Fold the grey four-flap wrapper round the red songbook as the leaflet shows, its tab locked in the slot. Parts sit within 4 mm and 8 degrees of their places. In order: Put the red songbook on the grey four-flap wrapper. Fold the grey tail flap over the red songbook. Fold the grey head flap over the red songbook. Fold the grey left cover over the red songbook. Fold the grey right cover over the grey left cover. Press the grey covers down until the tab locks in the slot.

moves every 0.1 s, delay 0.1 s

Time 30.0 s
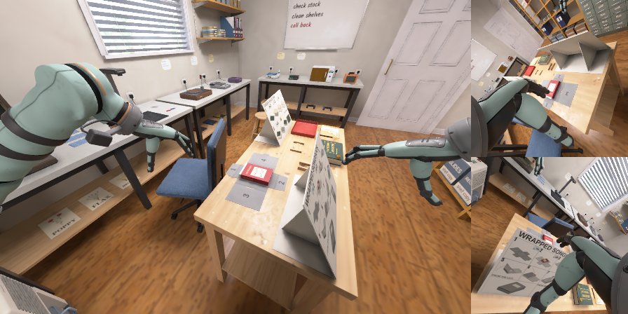C537 R571563305500600500440500580081t513469589i518610589m503610591e630552240 L458563326500600500420500440081t513510603i518411604m503411605e383557284

B520567437
B520565438
B520563440
B519561442
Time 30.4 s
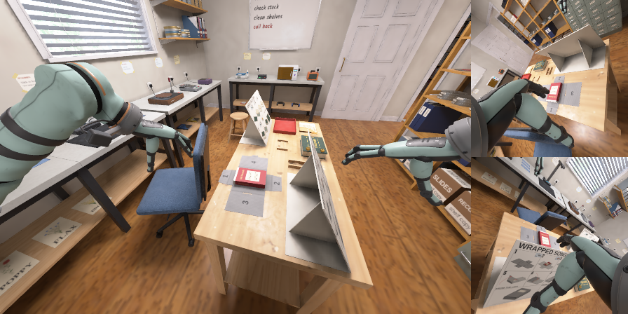C537 R571563305500600500440500580081t513469589i518610589m503610591e631552240 L458563326500600500420500440081t513510603i518411604m503411605e384557284

B518558445
B516555448
B515552451
B514549454
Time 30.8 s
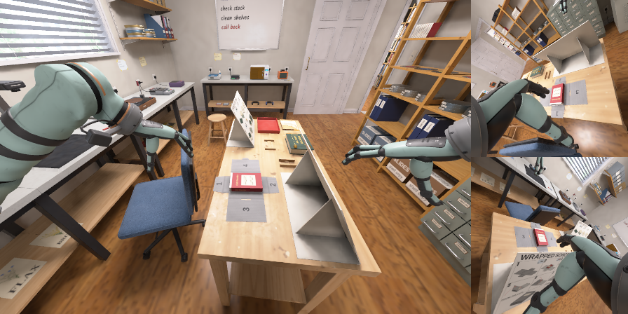C537 R571563305500600500440500580081t513469589i518610589m503610591e631552239 L458563326500600500420500440081t513510603i518411604m503411605e384557284

B513545457
B512540461
B511536466
B509532470
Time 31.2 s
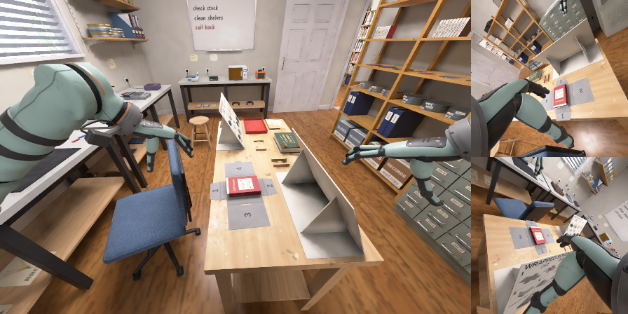C537 R571563305500600500440500580081t513469589i518610589m503610591e631552240 L458563326500600500420500440081t513510603i518411604m503411605e384557284

B507528474
B506523479
B505518483
B504513488
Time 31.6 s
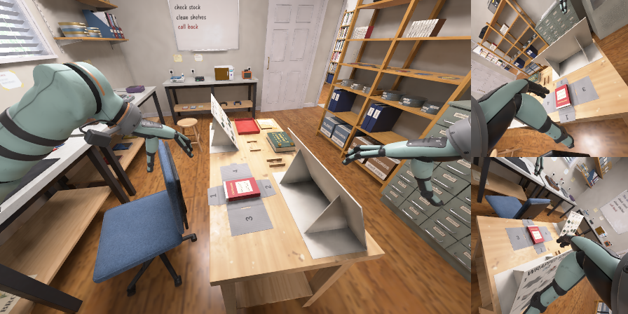C537 R571563305500600500440500580081t513469589i518610589m503610591e631552239 L458563325500600500420500440081t513510603i518411604m503411605e384557283

B502507493
hold
hold
hold
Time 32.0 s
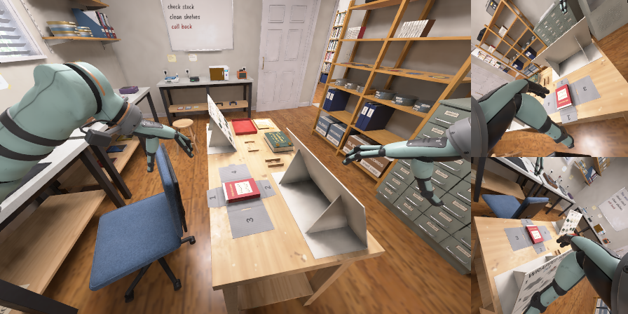C537 R571563305500600500440500580081t513469589i518610589m503610591e631552239 L458563325500600500420500440081t513510603i518411604m503411605e384557283

hold
hold
hold
B500504495
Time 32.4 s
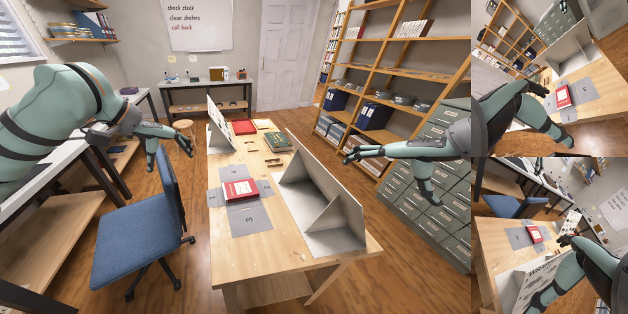C537 R571563305500600500440500580081t513469589i518610589m503610591e630552240 L458563326500600500420500440081t513510603i518411604m503411605e383557284

B498513484
B497526469
B496538455
B496547444
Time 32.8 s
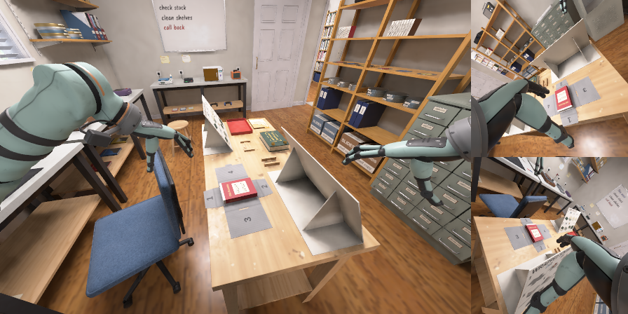C537 R570563305499600500440500580081t513469589i518610589m503610591e628552240 L457562325499600500420499440081t513510603i518411604m503411605e380557283

B496553436
B496557431
B496557431
B496553436
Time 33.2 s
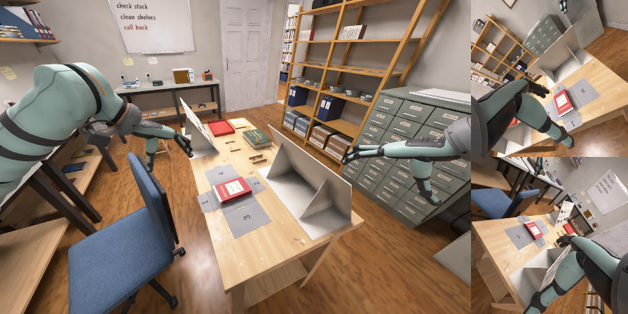C536 R571563305500600500440500580081t513469589i518610589m503610591e630552240 L457563326500600500420500440081t513510603i518411604m503411605e383557284

B496547443
B496539453
B497528466
B498515482
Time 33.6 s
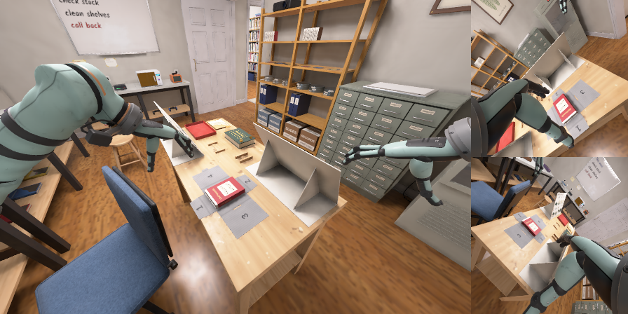C537 R571562305500600500440500580081t513469589i518610589m503610591e632552240 L458563326500600500420500440081t513510603i518411604m503411605e385557284

B500508491
B503513486
B507525471
B510537456
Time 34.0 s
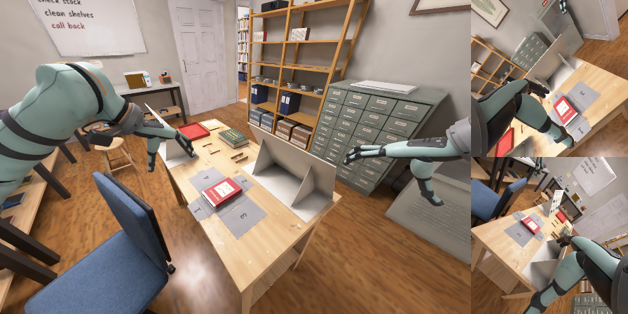C536 R571563305499600500440500580081t513469589i518610589m503610591e629552240 L458562326499600500420500440081t513510603i518411604m503411605e382557285

B512547445
B514554438
B516557433
B516556433
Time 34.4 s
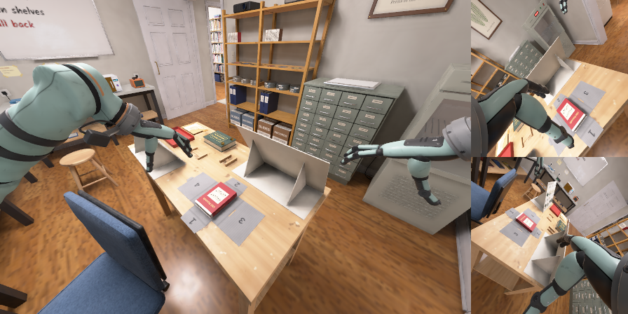C537 R570562305500600500440500580081t513469589i518610589m503610591e630552241 L457563326500600500420500440081t513510603i518411604m503411605e383557284

B515552438
B513546446
B509536457
B506524472
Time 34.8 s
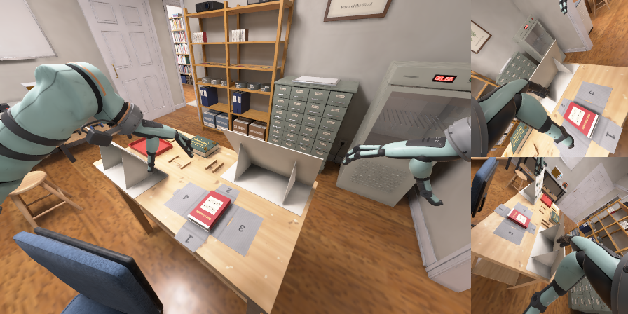C537 R571563305500600500440500580081t513469589i518610589m503610591e631552239 L458563326500600500420500440081t513510603i518411604m503411605e384557283

B503511488
hold
hold
hold
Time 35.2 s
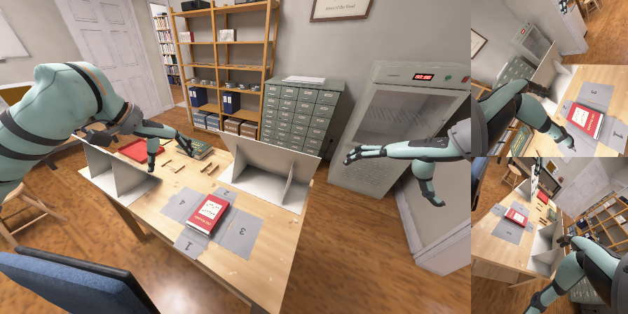C537 R572563305500600500440500580081t513469589i518610589m503610591e632552238 L458563325500600500420500440081t513510603i518411604m503411605e385557284

hold
hold
hold
hold
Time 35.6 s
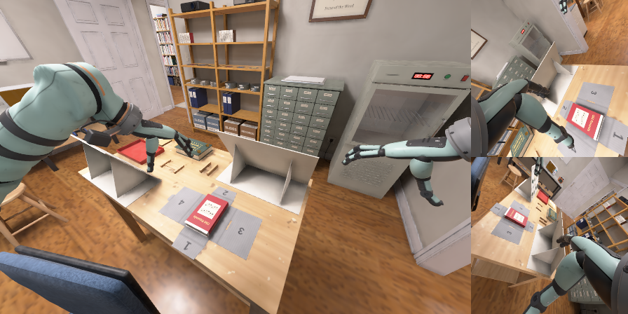C537 R571563305500600500440500580081t513469589i518610589m503610591e630552240 L458563326500600500420500440081t513510603i518411604m503411605e383557284

hold
hold
hold
Li499500500m500504500
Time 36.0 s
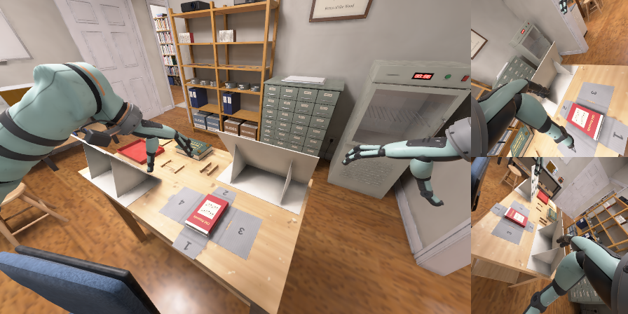C537 R571563305500600500440500580081t513469589i518610589m503610591e630552240 L458563325500600500420500440081t513510603i518411604m503411605e383557284

Li498500500m500524497
Li496500500m501545480
Li496500500m501546466
Lm501529461
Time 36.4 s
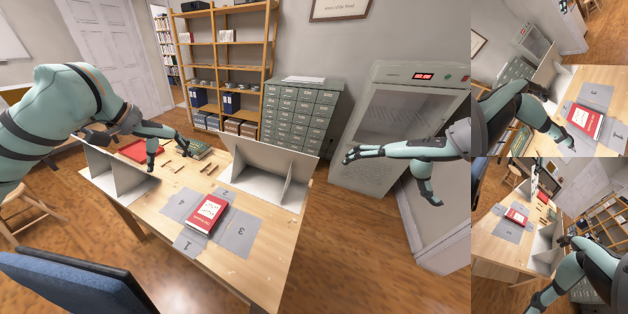C537 R571563305500600500440500580081t513469589i518610589m503610591e630552239 L458563325500600500420500440075t513510603i516411604m504434602e383557284

Lm500510476
Lm500503492
Lm501501496
hold
